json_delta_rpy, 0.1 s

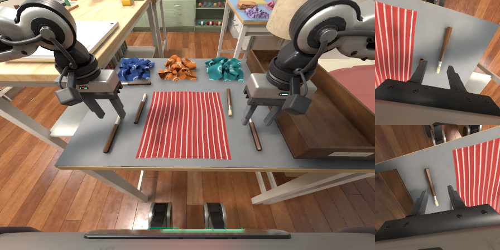R 338 -182 73, 0 1 -100, 4 100 1, 50. L 369 216 65, 1 0 -100, 1 100 0, 50. Base. Head 0 53. Camera 114 0 346, 61 0 -80, 0 -100 0

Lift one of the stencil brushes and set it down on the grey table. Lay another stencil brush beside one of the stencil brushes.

{"right": {"position": {"x": 0.9, "y": -5.3, "z": -9.1}, "rotation": {"roll": -0.4, "pitch": 0.0, "yaw": -0.4}, "grip": 0.36}, "left": {"position": {"x": -8.9, "y": 3.7, "z": -7.2}, "rotation": {"roll": 0.0, "pitch": 0.3, "yaw": -0.5}, "grip": 0.36}}
